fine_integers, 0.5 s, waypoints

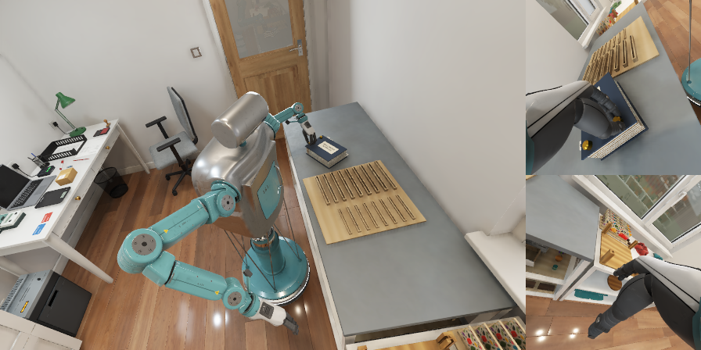R 323 -467 163, 0 0 -100, 100 0 0, 96, tips 15 -12 123, 21 106 124, 4 106 125. L 151 560 85, 0 -1 -100, -85 52 0, 11, tips 16 -33 125, 21 -59 126, 4 -59 126. Base. Camera 549 -661 1076, -40 61 -68, 91 37 -20
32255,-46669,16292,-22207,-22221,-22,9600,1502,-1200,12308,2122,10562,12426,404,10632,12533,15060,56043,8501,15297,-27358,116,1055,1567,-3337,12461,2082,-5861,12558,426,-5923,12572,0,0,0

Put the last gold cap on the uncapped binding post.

32255,-46671,16291,-22207,-22221,-22,9600,1500,-1198,12309,2123,10560,12426,403,10630,12534,15067,56039,8456,15299,-27359,114,1752,1544,-2930,12494,2100,-6273,12586,415,-6303,12595,7,-8,-5
